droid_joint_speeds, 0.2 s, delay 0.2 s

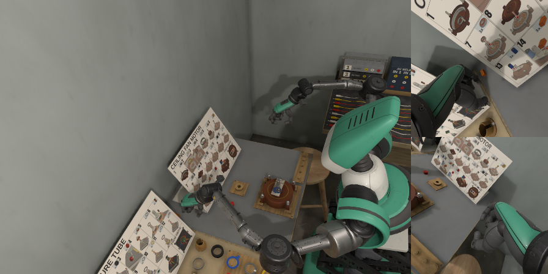R joints 59 99 -21 126 104 -64 23, 467 -285 174, -5 17 -98, 97 25 -1, 18, tips 17 24 107, 17 70 108, 6 44 74, -10 40 66, -22 40 59. L joints 118 46 -99 81 68 -63 30, 714 260 85, 3 23 -97, -99 15 1, 22, tips 15 -21 124, 16 -73 126, 6 -44 74, -10 -40 66, -21 -39 60. Torso joints 109. Base. Camera 238 836 1235, 37 -62 -70, -91 -39 -13

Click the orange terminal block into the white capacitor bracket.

[0.00, 0.00, 0.00, 0.00, 0.00, 0.00, 0.00, 0.81, 0.000, 0.000, 0.000, 0.000, 0.000, 0.000, 0.000, 0.000, 0.000, 0.000, 0.000, 0.000, 0.000, 0.000, 0.000, -0.10, -0.20, 0.05, -0.38, 0.06, 0.10, -0.17, 0.77, 0.000, 0.000, 0.000, 0.000, 0.000, 0.000, 0.000, 0.000, 0.000, 0.000, 0.000, 0.000, 0.000, 0.000, 0.000, 0.000, 0.000, 0.000, 0.00]
